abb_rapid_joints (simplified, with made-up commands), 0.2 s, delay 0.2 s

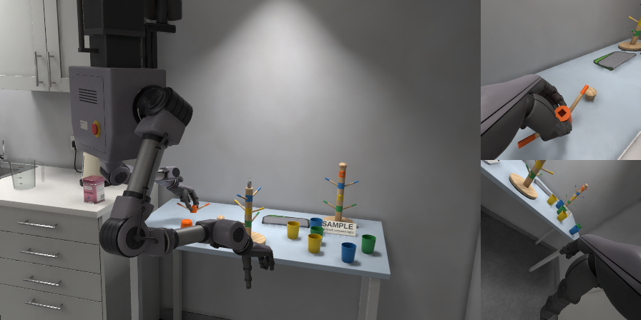R joints -37 13 121 2 -37 -5, 302 -328 914, 17 -17 -97, 97 22 13, 96, tips 15 -12 123, 26 105 124, 5 106 125, -11 40 66, -27 37 59. L joints 15 21 66 40 -41 13, 574 403 883, 17 -42 -89, -93 -36 0, 26, tips 15 -24 124, 22 -66 125, 5 -65 126, -12 -41 58, -27 -39 52. Torso joints 616. Base. Camera -587 -1201 1568, 66 72 -22, 74 -67 3
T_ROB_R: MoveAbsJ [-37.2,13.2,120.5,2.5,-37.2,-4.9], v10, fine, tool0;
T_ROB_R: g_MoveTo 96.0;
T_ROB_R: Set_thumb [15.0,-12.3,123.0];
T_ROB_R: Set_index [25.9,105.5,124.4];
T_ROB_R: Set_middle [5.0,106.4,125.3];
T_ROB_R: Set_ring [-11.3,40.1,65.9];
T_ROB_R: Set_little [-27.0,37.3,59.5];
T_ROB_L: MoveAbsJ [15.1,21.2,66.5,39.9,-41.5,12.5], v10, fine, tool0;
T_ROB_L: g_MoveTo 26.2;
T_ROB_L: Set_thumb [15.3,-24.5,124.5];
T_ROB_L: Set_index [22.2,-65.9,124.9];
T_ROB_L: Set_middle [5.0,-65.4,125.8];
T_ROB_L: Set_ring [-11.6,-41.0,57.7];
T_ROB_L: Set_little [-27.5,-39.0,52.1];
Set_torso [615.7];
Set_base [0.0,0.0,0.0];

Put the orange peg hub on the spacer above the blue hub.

T_ROB_R: Set_thumb [15.0,-12.0,123.1];
T_ROB_R: Set_index [25.9,105.4,124.4];
T_ROB_R: Set_ring [-11.2,39.6,66.4];
T_ROB_R: Set_little [-26.9,37.3,59.4];
T_ROB_L: MoveAbsJ [11.2,18.6,89.5,27.8,-57.4,27.7], v500, fine, tool0;
T_ROB_L: g_MoveTo 10.8;
T_ROB_L: Set_thumb [16.3,-37.5,121.4];
T_ROB_L: Set_index [22.2,-60.9,123.9];
T_ROB_L: Set_middle [5.0,-57.4,122.8];
T_ROB_L: Set_ring [-11.6,-42.0,56.7];
T_ROB_L: Set_little [-27.5,-40.0,51.1];
